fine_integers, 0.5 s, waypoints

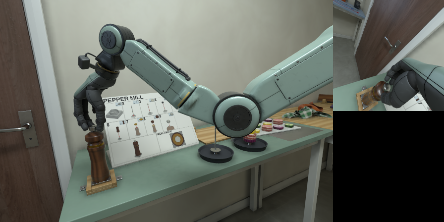R 810 134 202, 0 -1 -100, 99 -11 0, 34, tips 20 29 149, 31 83 150, 8 83 150, -13 48 79. Base. Camera 404 488 325, 40 -90 -19, -92 -39 -6
80950,13426,20165,23328,20945,-111,3445,1964,2934,14898,3065,8297,14985,773,8282,14996,-1322,4806,7923,0,0,0

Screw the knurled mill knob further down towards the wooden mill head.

81139,13361,20273,12938,28650,-21,3460,1978,2941,14899,3093,8308,15011,765,8270,14998,-1320,4806,7934,-3,1,0
